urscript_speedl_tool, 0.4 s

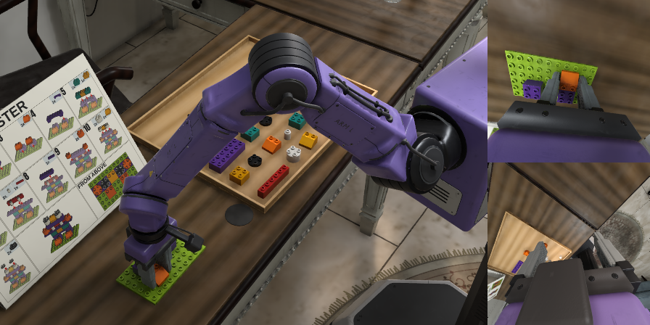R 306 767 1537, 0 100 0, 98 0 21, 94. L -163 1044 746, 0 100 0, -55 0 -83, 36. Camera 1069, 0 71 70, 100 0 0

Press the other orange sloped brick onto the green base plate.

speedl(in_tool([0.000, 0.000, 0.000, 0.00, 0.00, 0.00]), a=5) # right
rq_move(0) # right
speedl(in_tool([-0.001, -0.006, -0.037, 0.00, 0.00, 0.01]), a=5) # left
rq_move(143) # left
